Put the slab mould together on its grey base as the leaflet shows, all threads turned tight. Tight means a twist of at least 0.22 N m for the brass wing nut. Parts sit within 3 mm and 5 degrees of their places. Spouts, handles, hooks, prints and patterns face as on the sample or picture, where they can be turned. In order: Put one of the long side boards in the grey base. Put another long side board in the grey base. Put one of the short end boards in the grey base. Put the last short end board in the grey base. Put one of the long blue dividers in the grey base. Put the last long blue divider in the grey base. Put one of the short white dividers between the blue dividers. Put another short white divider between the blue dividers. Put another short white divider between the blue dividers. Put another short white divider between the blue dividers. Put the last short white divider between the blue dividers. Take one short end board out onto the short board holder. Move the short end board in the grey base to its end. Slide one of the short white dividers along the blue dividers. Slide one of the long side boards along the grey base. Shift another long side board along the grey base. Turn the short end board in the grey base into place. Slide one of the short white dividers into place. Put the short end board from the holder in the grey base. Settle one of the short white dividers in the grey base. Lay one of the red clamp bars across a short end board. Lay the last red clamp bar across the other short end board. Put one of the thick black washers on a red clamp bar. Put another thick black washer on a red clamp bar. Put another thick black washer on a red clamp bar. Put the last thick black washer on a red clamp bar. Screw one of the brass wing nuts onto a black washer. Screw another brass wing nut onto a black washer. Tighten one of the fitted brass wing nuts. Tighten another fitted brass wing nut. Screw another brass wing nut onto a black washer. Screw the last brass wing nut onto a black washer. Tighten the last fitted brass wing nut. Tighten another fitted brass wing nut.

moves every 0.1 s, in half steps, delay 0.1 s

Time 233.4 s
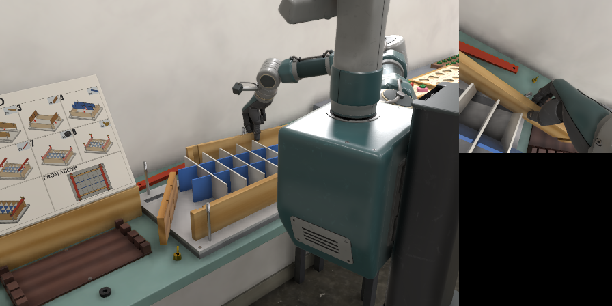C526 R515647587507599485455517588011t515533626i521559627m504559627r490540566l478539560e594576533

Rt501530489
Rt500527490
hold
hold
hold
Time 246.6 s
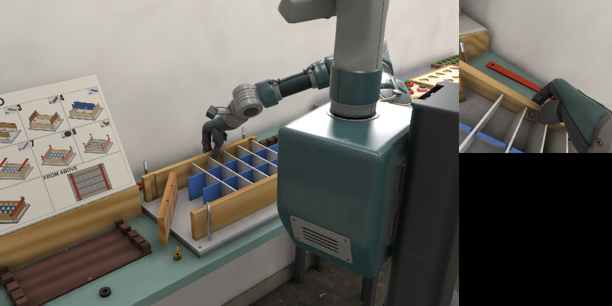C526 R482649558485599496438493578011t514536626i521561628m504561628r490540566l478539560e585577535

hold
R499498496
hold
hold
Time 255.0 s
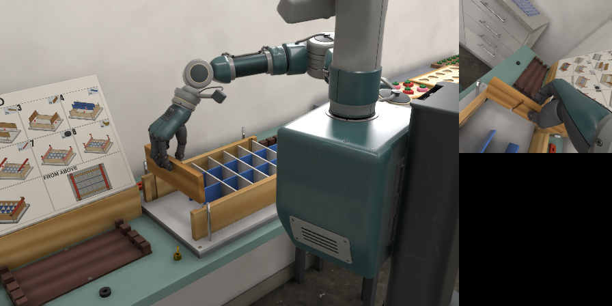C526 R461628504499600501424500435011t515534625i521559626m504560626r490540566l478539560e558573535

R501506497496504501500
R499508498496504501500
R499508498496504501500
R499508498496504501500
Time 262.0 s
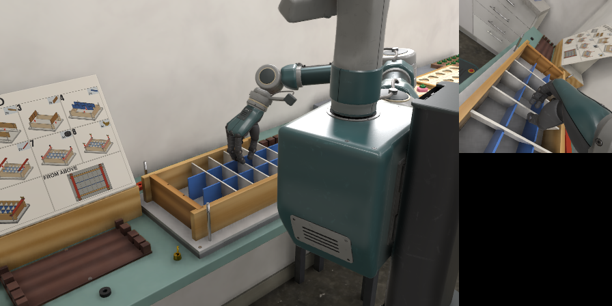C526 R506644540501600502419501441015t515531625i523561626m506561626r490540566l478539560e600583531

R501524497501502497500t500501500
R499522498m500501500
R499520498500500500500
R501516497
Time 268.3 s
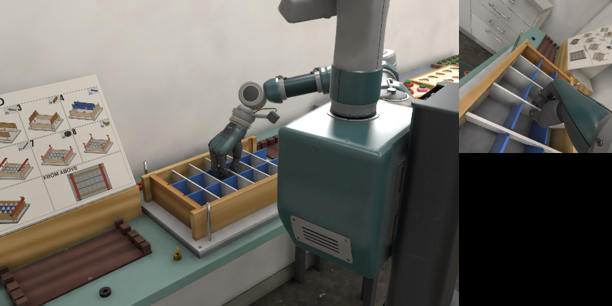C526 R495651531501600502420502440000t514538624i519552625m504553624r490540566l478539560e590584534

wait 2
R499500496500502500500
R499500496500504500500
R499500496502506499500
R499498496502506499500
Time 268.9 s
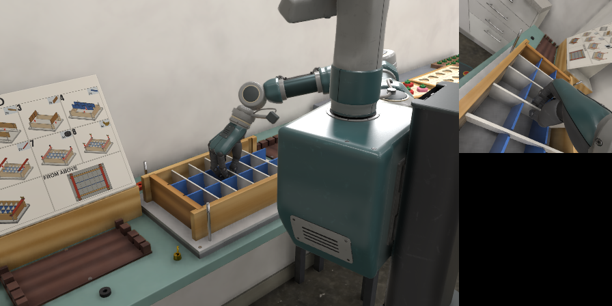C526 R494651530501600502419502441000t514538624i519552625m503553624r490540566l478539560e590584534

R499498496500506500500
R499500496
hold
hold
hold
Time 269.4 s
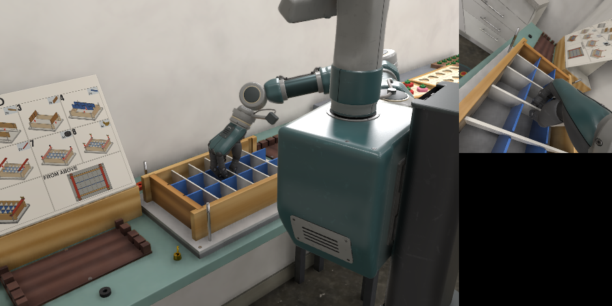C526 R494651530501600502417502444000t513538624i519551625m503554624r490540566l478539560e590584534

R501500496500502500500
R499500496500504500500
R499498496500504500500
R499498496500504500500
R499500498500504500500
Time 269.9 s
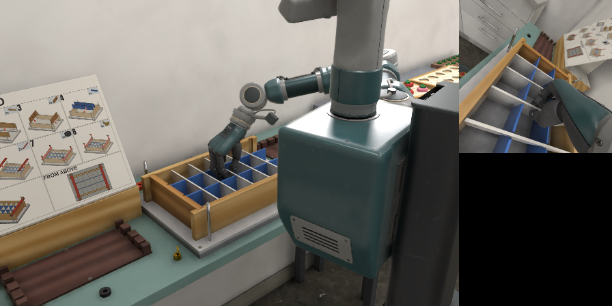C526 R494651530502600502416502446000t513538624i519551625m503554624r490540566l478539560e590584534

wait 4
Rt501507498i501500500m500500501
R501498496t500499500i500499500m500499500
Ri500501500m500501500
Rt500498500i499501499m500501499
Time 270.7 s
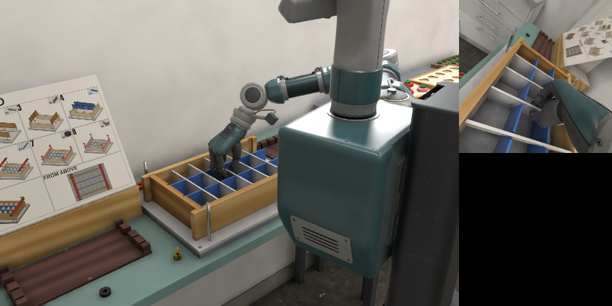C526 R494651530502600501415502447002t513537624i520552625m503555625r490540566l478539560e591584534

Rt500498500i499502500m500503500
Rt500498500i499503500m499503500
R499498498t501492500i501511501m500509501
Rt502492500i503512500m502509500
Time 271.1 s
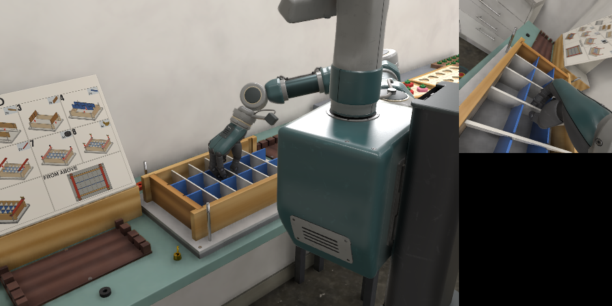C526 R494651530502600501415502447008t513534624i519555625m503558625r490540566l478539560e591584534

Rt502494500i504509500
Ri503504500m502503500
hold
Ri501501500m501501500
hold
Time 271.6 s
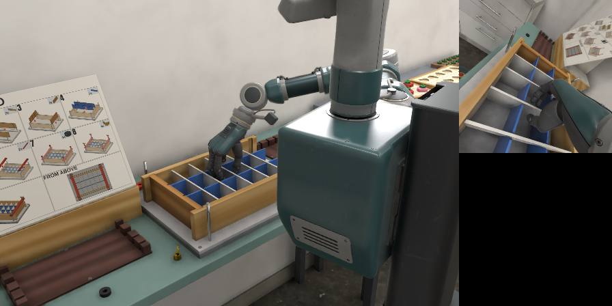C526 R494651530502600501415502447025t515527624i523566625m506566625r490540566l478539560e591584534

hold
R501496497
R501494497
R501484496
R499472496
R504462501502502499500
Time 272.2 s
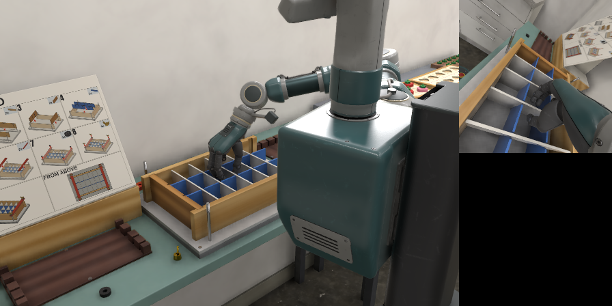C526 R494650530502600501415502447025t515527624i523567625m506567625r490540566l478539560e591584534

R512452505502506499500
R526452515501510502500
R542458527501516502500
R558472536500524500500e564496476
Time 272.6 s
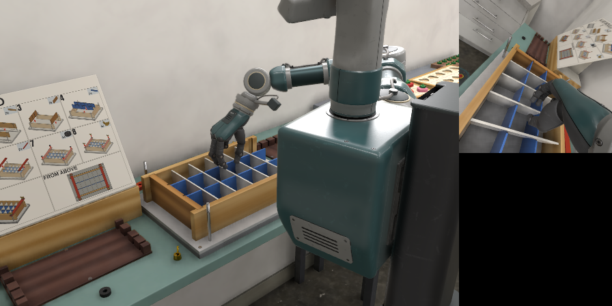C526 R497640532501600502413502451025t515527624i523567625m506567625r490540566l478539560e596582533

R569484547500530500500e570498470
R580494554500532500500
R585498557501534502500
R585502557501536502500
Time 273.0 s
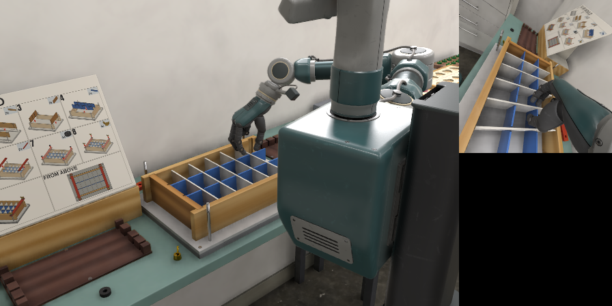C526 R512637543501600502405501470025t515527624i523567625m506567625r490540566l478539560e610582526

R583504558500538500500
R584508560502540499500
R584510560502542499500
R584512560501542502500
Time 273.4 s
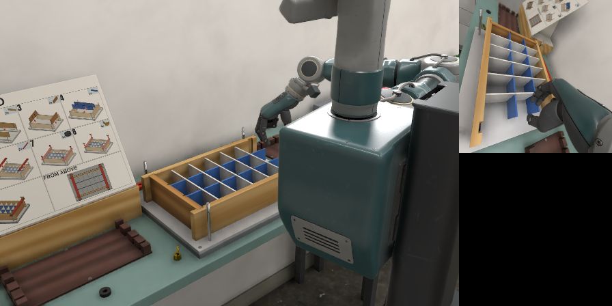C526 R530638556500600502400500499025t515527624i523567625m506567625r490540566l478539560e624585517

R581514558501544502500
R581514558502544499500
R582512560502542499500e523512472
R582508560500540500500
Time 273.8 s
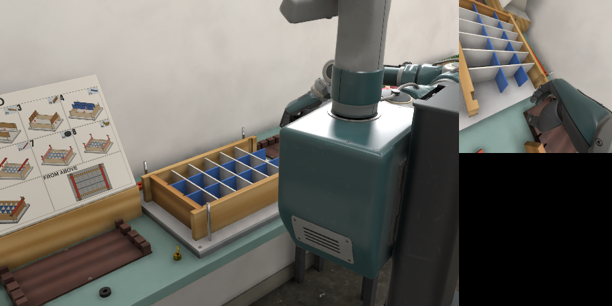C526 R548641570500600502405499531025t515527624i523567625m506567625r490540566l478539560e633587509

R580506561501540502500
R582504560502538499500
R582500560502538499500
R577500558500536500500
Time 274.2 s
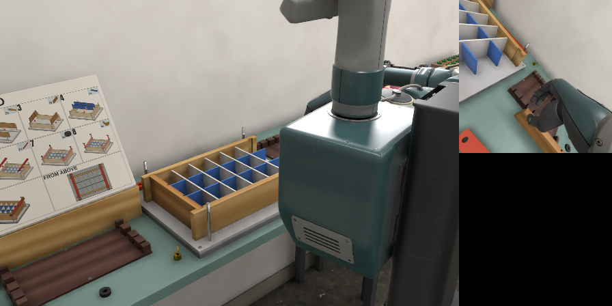C526 R567643584499600502418499558025t515527624i523567625m506567625r490540566l478539560e636588505

R569502552500530500500
R556506543502524499500
R541508531502518499500e494508506
R524508517502512499500e495506506
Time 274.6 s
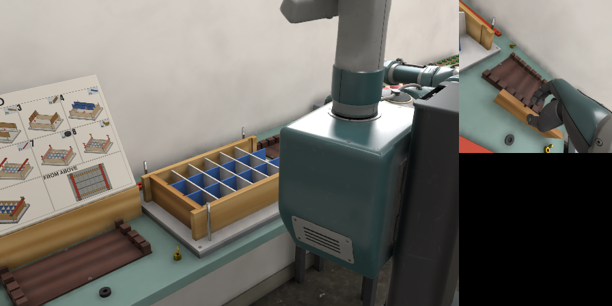C526 R582644596499600502434498575025t515527624i523567625m506567625r490540566l478539560e636587505

R510508505500506500500
R504506499500502500500
hold
hold
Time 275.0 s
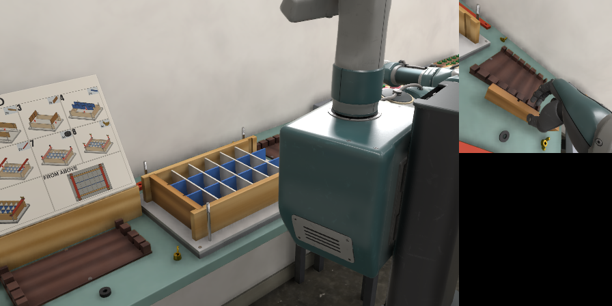C526 R585646598499600502439498579025t515527624i523567625m506567625r490540566l478539560e636588505

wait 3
R497498497
hold
hold
R499498496
hold
hold
R499502498
R498506501499500498500
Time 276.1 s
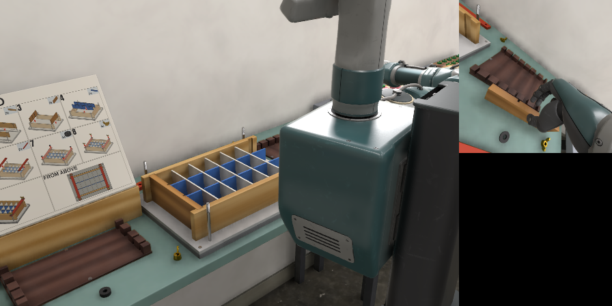C526 R585646598499600502439498579025t515527624i523567625m506567625r490540566l478539560e636588505

R498512501
R498518501
R499522498
R499524498
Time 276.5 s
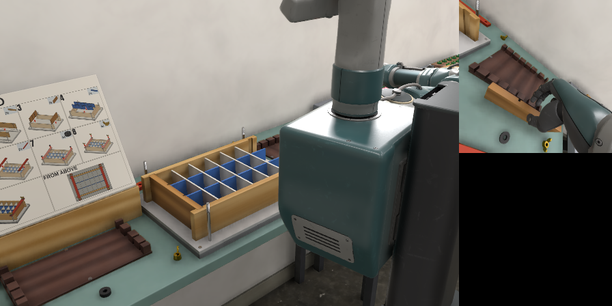C526 R585649599500600501439499579025t515527624i523567625m506567625r490540566l478539560e635588506

R499522498500500500500
R499520496
R499514496
R499510496
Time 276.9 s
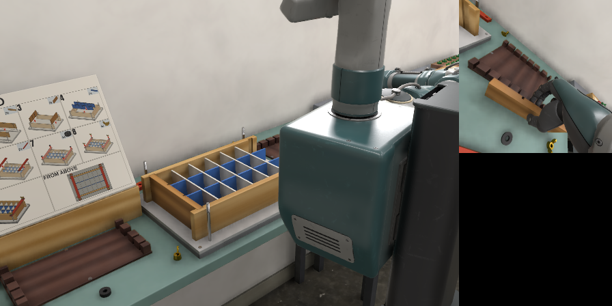C526 R585654599500600501439499579025t515527624i523567625m506567625r490540566l478539560e634587507

hold
hold
hold
Rt501508500i498492500m498493500
hold
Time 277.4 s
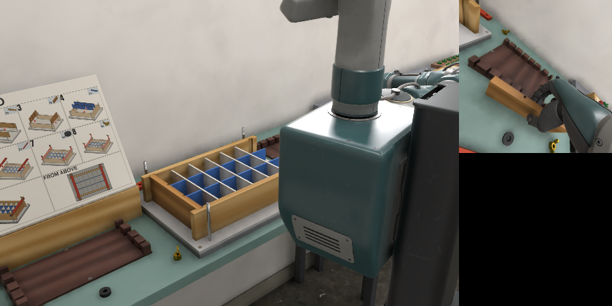C526 R585655599500600501439499579025t515527624i523567625m506567625r490540566l478539560e634587508

Rt501507500i498493500
Rt500504500i499496500
Rt500507499i499494499m500497500
Rt501509498i499493499m500496500
Rt501512498i499491499m500495500
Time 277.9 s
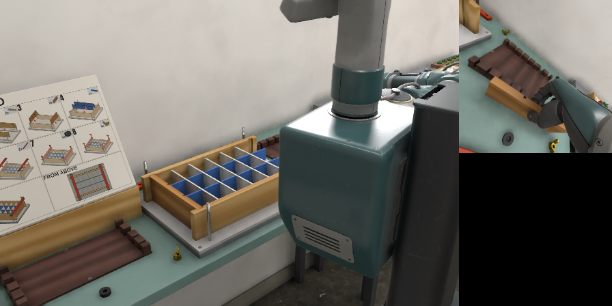C526 R585655599500600501439499579013t515532625i521560626m504561625r490540566l478539560e634587508

Rt501514497i500490498m500494499
Rt501516495i500490496m500494498
Rt502518493i501496498m500495496
hold
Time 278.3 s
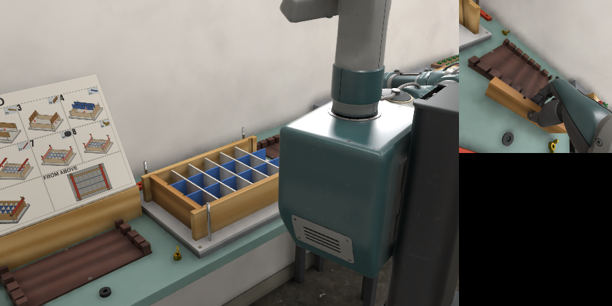C526 R585655599500600501439499579011t515533626i521559627m504559627r490540566l478539560e634587508

hold
R499494496t499501499i499497498m501498499
R499488496t498501500i498495497m501497499
R497476497500498500500m501495499
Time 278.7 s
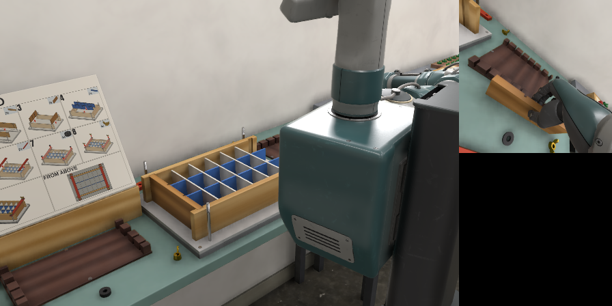C526 R585655599500600501439499579012t516535624i522561627m504561626r490540566l478539560e634587507

R494466494500496500500t499505499m501494498
R486458488500488500500t500509498m500494498
R475454481500480500500t501513497i500497499
R459452471500468500500
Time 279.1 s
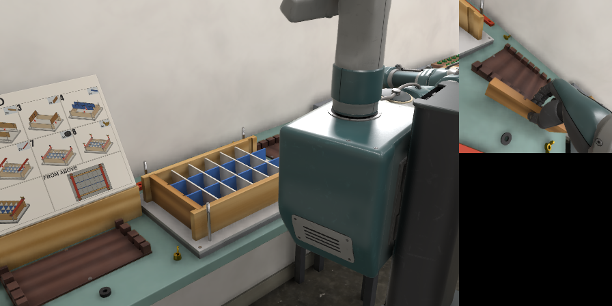C526 R583649598500600501435499576013t514531625i520559625m505559625r490540566l478539560e635587507

R447454464500456500500
R434458458500448500500t499504499m500501500
R428462451500444500500t499506498m499501499
R423462449500442500500t500508497i499495498
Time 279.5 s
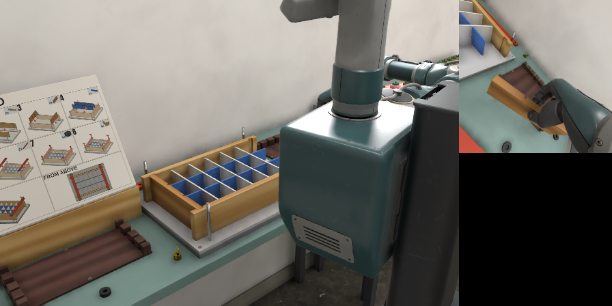C526 R573640591500600501415499553012t515533625i520560625m504560626r490540566l478539560e633587508

R423460449498442501500t501511495m499498498
R422460447498440501500t502512495m500496499
R423462442498442501500t502514495i500495498m501494499
R424466440500442500500
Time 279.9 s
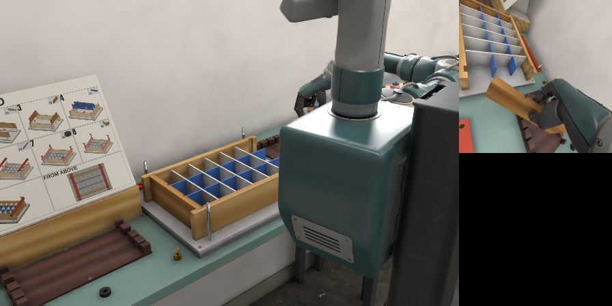C526 R556632581500600501401500511012t514534624i519561625m503561625r490540566l478539560e628585514

R426470439501442502500
R431478440498442501500
R435486441498444501500t499501501m500498499
R443494447500452500500t499502502m500497499
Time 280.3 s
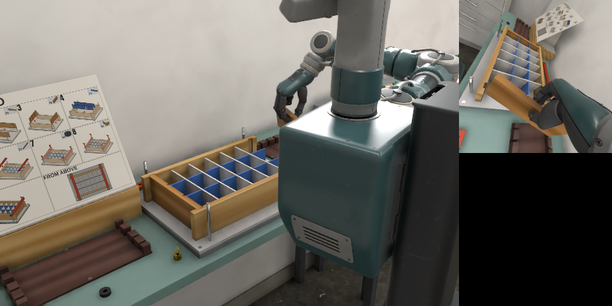C526 R540626568499600501405500467012t514535623i519561625m504561626r490540566l478539560e619583521

R455500456500462500500m501496498
R471506467500474500500t500508500i499496498m501495497e473490513
R483510478500484500500t502512497e483488507
R493508490t503516494e491496505
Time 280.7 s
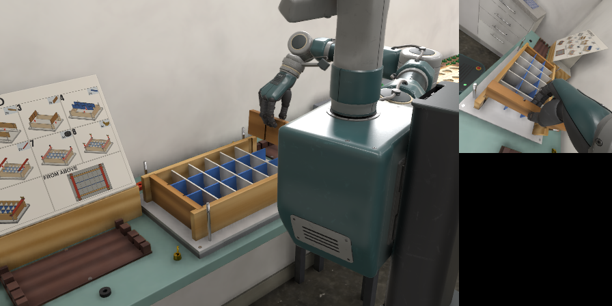C526 R529626559499600501419500441013t513531627i519558624m504559625r490540566l478539560e611581526

R499506496500498500500
R499502498
Rt499503498m499499501
hold
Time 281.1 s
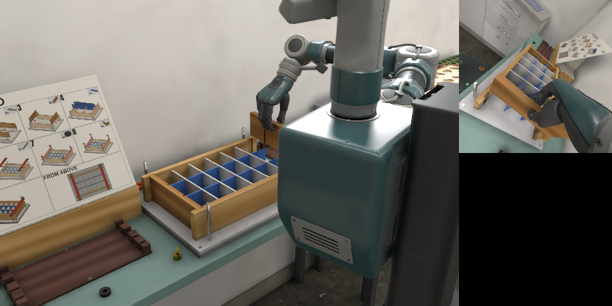C526 R528628558499600501421500438011t515534625i518561624m505560625r490540566l478539560e610581526

Rt499505497m498498501
Rt500508497
Rt500511497i500496498m500497499
Rt501514498m502497498
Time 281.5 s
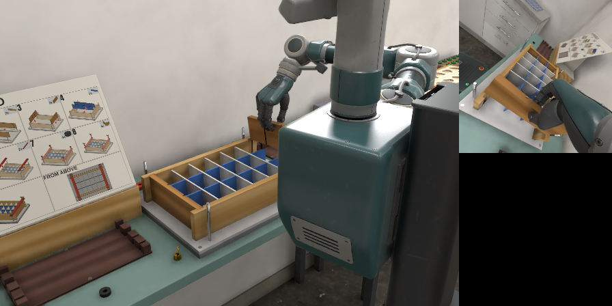C526 R528628558499600501421500438013t514532624i518560624m502560627r490540566l478539560e610581526

hold
hold
R501496496t499502499m501498498
R501496496501500502500t499503498m500496497
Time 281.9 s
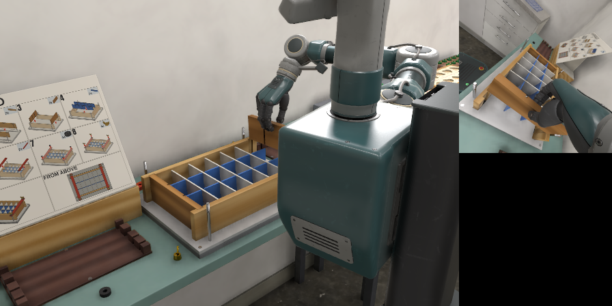C526 R528628558499600501421500438012t514535625i518561623m504561626r490540566l478539560e610581526

R503494497501500504500t499504497i500495497m500495497
R503496497504498505500t500507496m500495497
R503498497507498508500t501511495m500495498
R505500494506498511500t502514496m500496500
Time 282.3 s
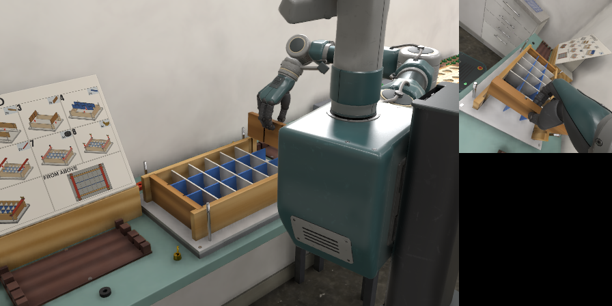C526 R529628558497600502422499438013t514532624i517559622m504559624r490540566l478539560e611581526

R505500494506498511500
R503500497505500509500
R503500497504500507500
hold
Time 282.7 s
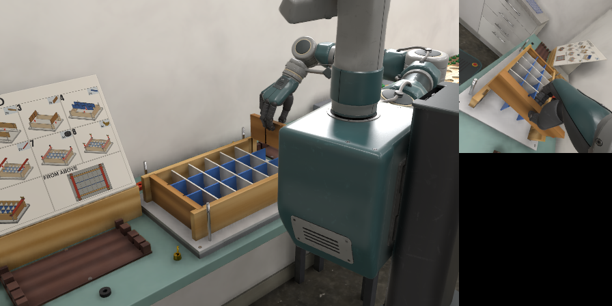C526 R529628558489599506423495437012t515534624i517561622m504560626r490540566l478539560e615582524

R501498496503498501500
Rm500499499
Rm501499499
Rm501498498
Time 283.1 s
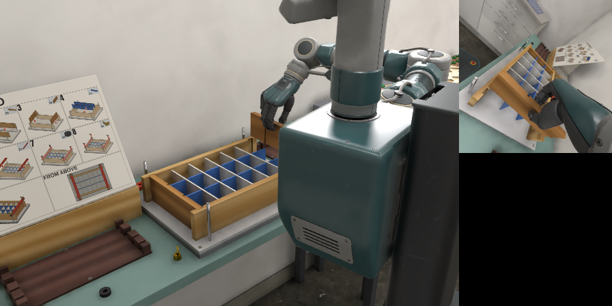C526 R529628558487599508423495436012t515535624i517562622m504560626r490540566l478539560e616583523

Rm501496498
Rm501495498
Rm500494498
hold
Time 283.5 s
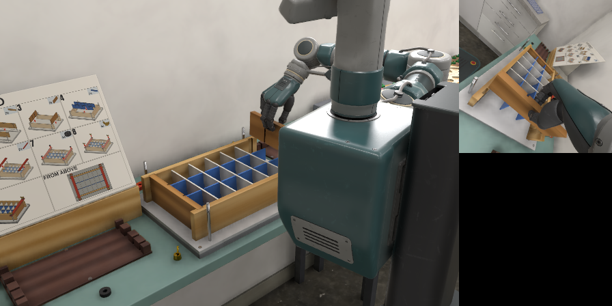C526 R529628558487599508423495436012t515535624i517562622m504561625r490540566l478539560e616583523

Rt499504501i503492500m499497500
Rt499506501m500495500
Rt499510500i503492500m500493500
Rt500516498i502491500m501492499
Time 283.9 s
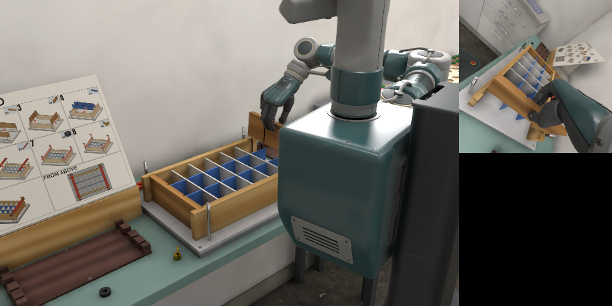C526 R529628558487599508423495436013t514532626i520560624m504560626r490540566l478539560e616583523

Rt501522495i502491500m501491497
Rt501525491m501491494
hold
hold
